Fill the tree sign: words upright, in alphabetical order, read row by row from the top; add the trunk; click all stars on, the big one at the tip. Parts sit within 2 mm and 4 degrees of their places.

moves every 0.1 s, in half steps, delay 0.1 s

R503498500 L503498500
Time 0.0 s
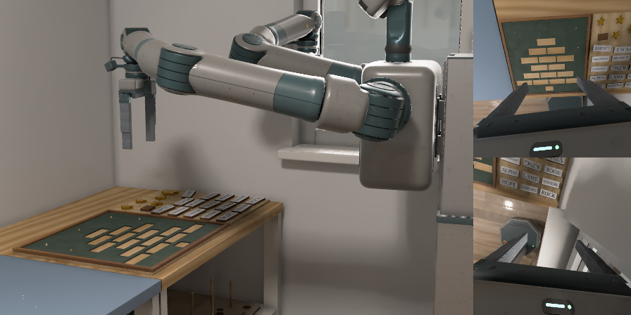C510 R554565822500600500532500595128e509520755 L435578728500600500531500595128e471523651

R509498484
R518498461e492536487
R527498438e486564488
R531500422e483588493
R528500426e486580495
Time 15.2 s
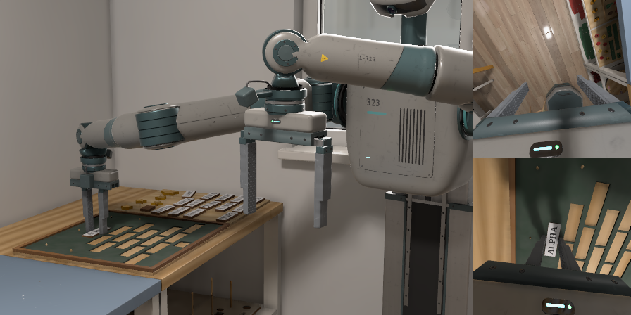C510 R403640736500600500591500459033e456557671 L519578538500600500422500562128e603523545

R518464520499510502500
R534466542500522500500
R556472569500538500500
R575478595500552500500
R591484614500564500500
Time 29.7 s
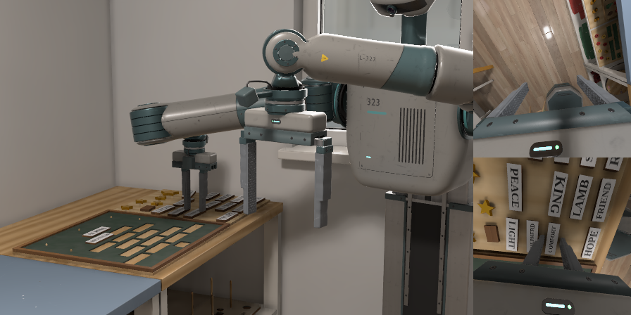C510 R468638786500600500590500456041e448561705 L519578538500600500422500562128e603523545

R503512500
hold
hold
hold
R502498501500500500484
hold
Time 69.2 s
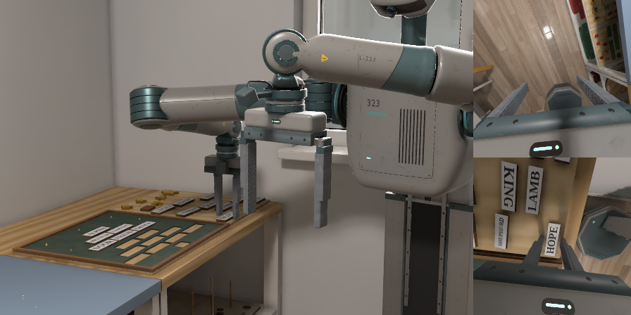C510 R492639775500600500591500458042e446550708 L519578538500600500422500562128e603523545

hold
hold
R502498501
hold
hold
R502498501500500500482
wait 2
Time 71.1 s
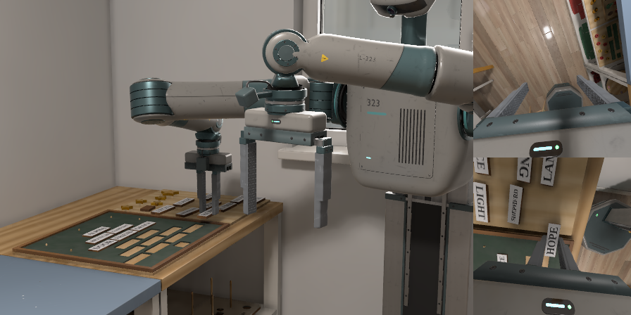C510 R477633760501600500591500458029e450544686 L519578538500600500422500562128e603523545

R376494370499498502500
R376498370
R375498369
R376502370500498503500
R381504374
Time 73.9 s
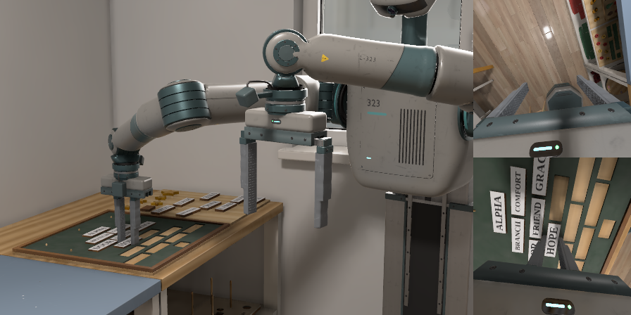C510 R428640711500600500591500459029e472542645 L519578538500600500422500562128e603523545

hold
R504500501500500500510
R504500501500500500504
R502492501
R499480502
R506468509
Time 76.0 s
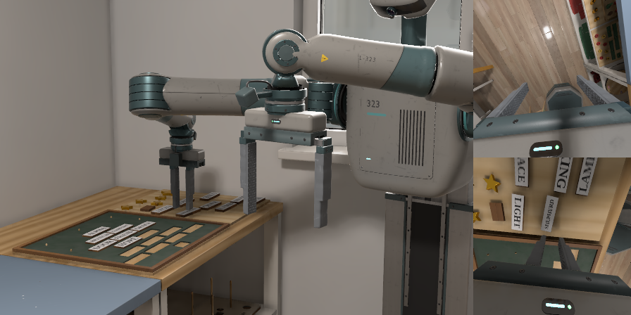C510 R461633777500600500590500456033e448541694 L519578538500600500422500562128e603523546

R575502647
R570504636
R561508617500502500500
R550510595
R537510568502502501500
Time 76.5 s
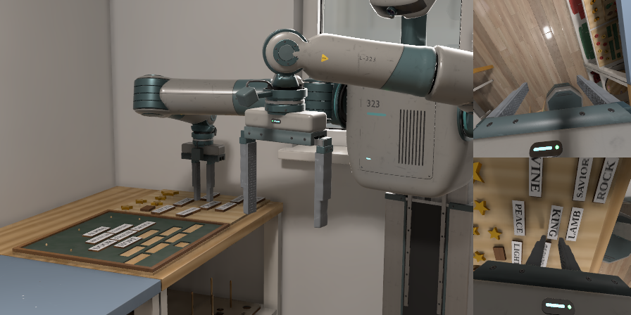C510 R475634803500600500589500454033e447544725 L519578539500600500422500562128e603523545

R525508545
R514504525
hold
hold
hold
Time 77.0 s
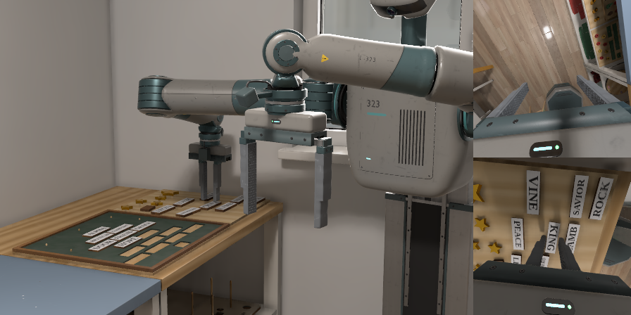C510 R478635811500600500589500454033e448546735 L519578538500600500422500562128e603523546

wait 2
R503506500500500500509
R503514500
R503520500
R503520500498500499500
R503516502
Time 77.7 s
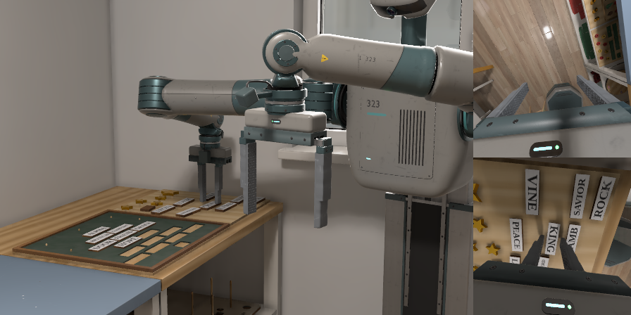C510 R478638811500600500589500454042e448546736 L519578538500600500422500562128e603523546

R503510502
hold
R503502500
hold
hold
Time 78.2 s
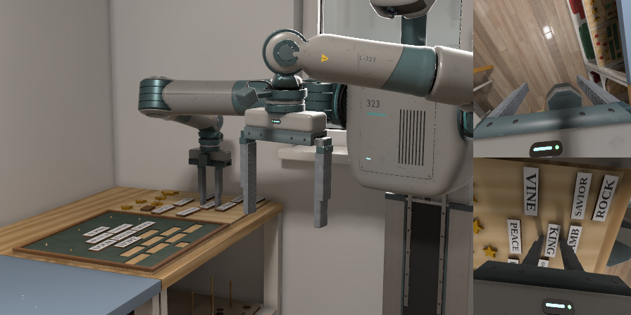C510 R479640811500600500589500454042e448547737 L519578538500600500422500562128e603523546

hold
R503498500500500500482
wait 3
R502496501
R502488501502500501493
R501478498502498501500
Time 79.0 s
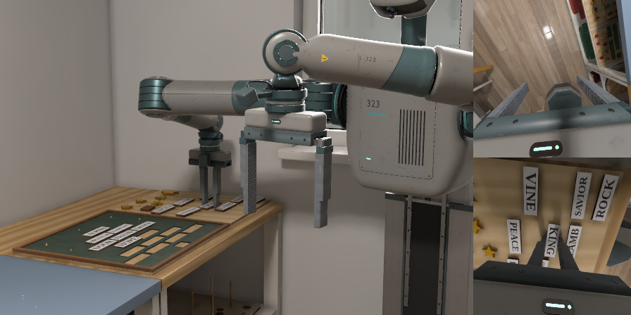C510 R479640811501600500589499454029e448547737 L519578538500600500422500562128e603523546

R495470487500486500500
R488468472500468500500
R476470451500440500500
R465474428500414500500e489498409
R456480407498390499500e491500388
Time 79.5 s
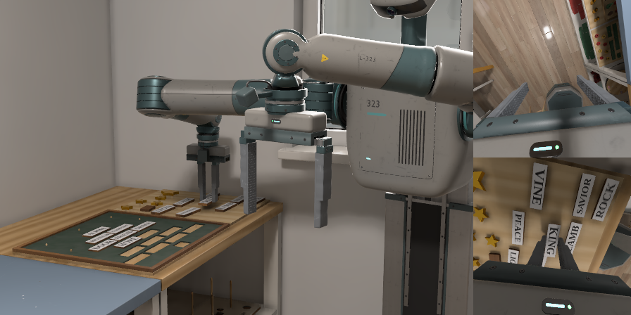C510 R477635808500600501594500466029e447546731 L519578539500600500422500562128e603523546

R448484394498374499500e494504371
R444492386498366499500
R443496383498362499500
R443498383497360500500
R444498382497360500500
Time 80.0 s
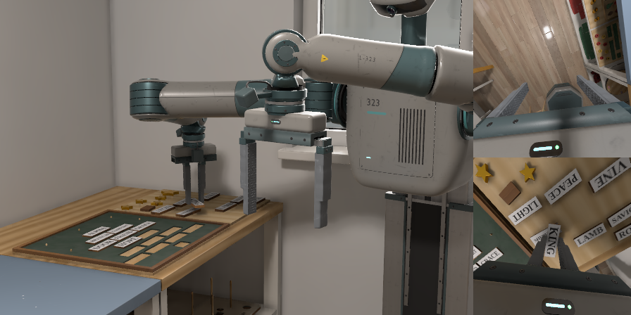C510 R466633788501600501589499545029e446546708 L519578538500600500422500562128e603523545

R441498382499358502500
R441498382500358500500
R441498382500358500500
R444498382498360499500
R444500382497360500500
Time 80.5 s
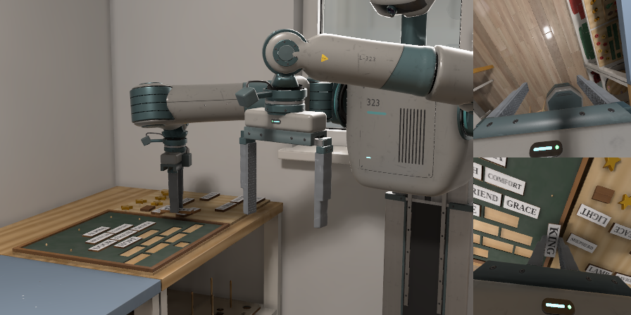C510 R454633765500600501514499599029e451546682 L519578538500600500422500562128e603523545

R445502385497362500500
R447508391499370502500
R452512402500382500500
R460516418500404500500
R469516436500424500500
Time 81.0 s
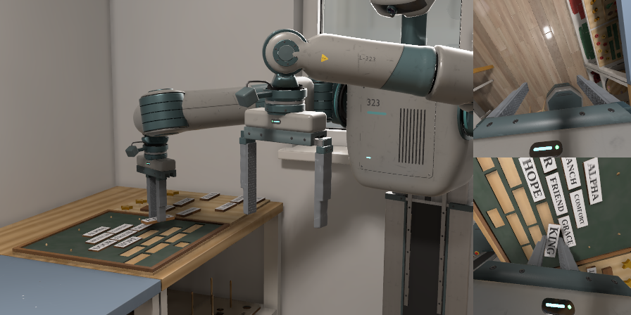C510 R442634741501600501426500567029e462549659 L519578538500600500422500562128e603523545

R480514456499448502500
R489510475499466502500
hold
R499502494
hold
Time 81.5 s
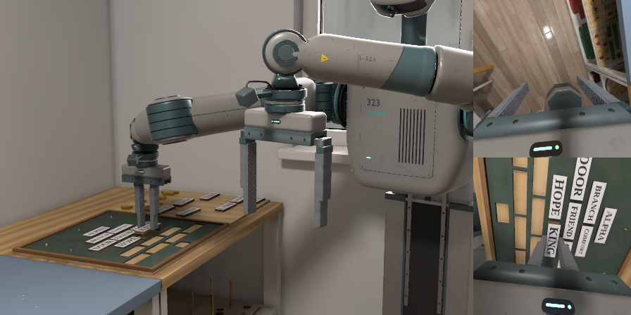C510 R438637734500600501409500541029e464551655 L519578538500600500422500562128e603523545

R503498500
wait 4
R503500500
R502506497
R502510497
R502512497
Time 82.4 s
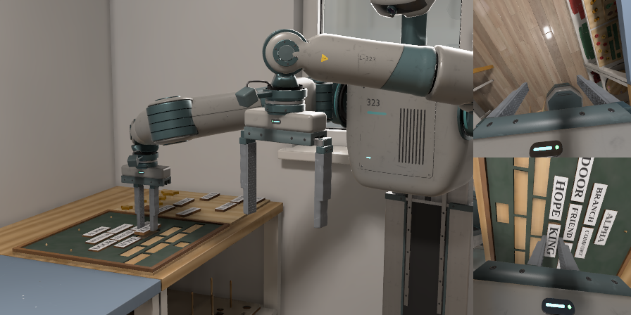C510 R438638733500600500409500541029e465552655 L519578538500600500422500562128e603523545

R503512500
R503510500
hold
hold
hold
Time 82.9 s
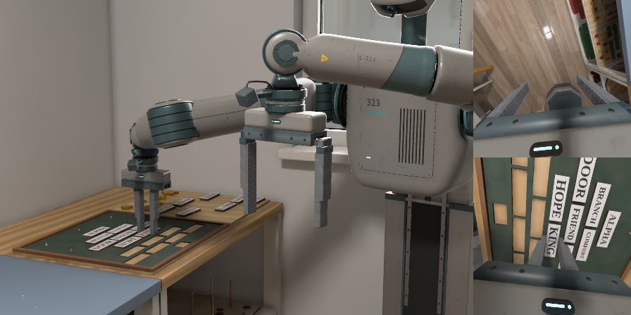C510 R438640733500600500409500541029e465553655 L519578538500600500422500562128e603523545

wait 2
R503500500500500500510
R503500500500500500504
R503492500
R502480501
R507468507500508500500
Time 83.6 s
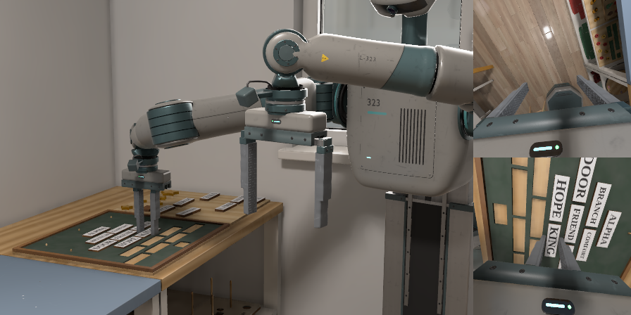C510 R438640733500600500409500541033e465553655 L519578538500600500422500562128e603523545

R516462519500522500500
R531466536500546500500
R544472559500572500500
R558478578500598500500
R569484593500618500500
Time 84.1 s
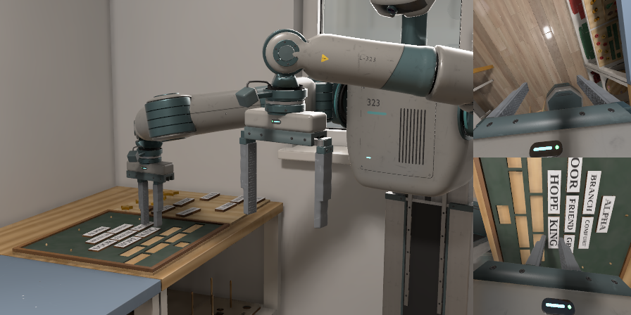C510 R442634738500600500418500558033e463550658 L519578538500600500422500562128e603523545

R576488603500630500500
R582492610500636500500
R583496611500638500500
R583498611500640500500
R582498610500640500500
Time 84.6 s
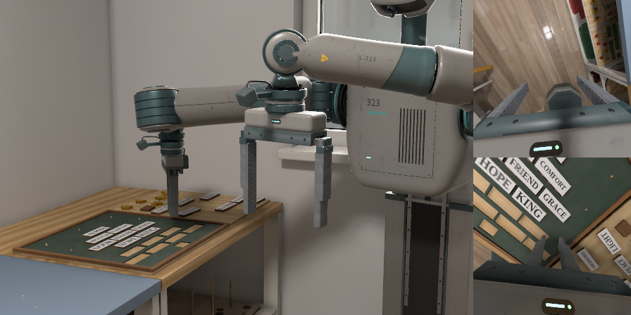C510 R456632757500600500489500599033e454547675 L519578538500600500422500562128e603523545

R582498610500640500500
R582496610500640500500
R583496611501640498500
R583498611501640498500
R583500611501638498500
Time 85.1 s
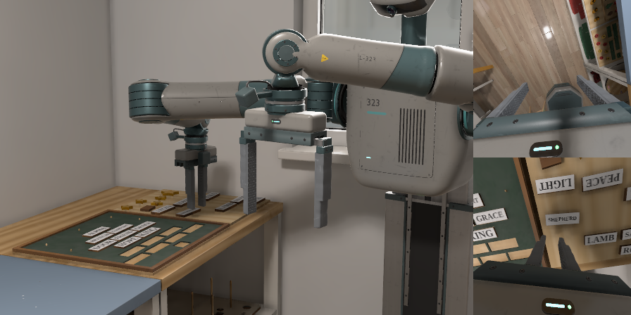C510 R471632778500600500575500566033e447545701 L519578538500600500422500562128e603523545

R579502606500634500500
R574506597502624501500
R564510582502606501500
R551512566503586500500
R538512549500562500500
